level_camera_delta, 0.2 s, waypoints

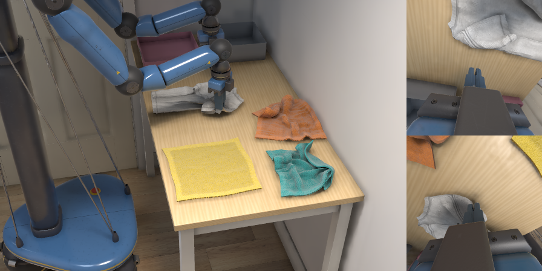R 56 1038 1579, 0 100 5, -48 4 -88, 4. L 26 995 1830, 0 100 0, -98 0 -21, 4. Base. Camera 1093, 0 60 80, 100 0 0

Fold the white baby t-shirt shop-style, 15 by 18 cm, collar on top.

R509497494503486499502 L500500500500500500503 B500500500
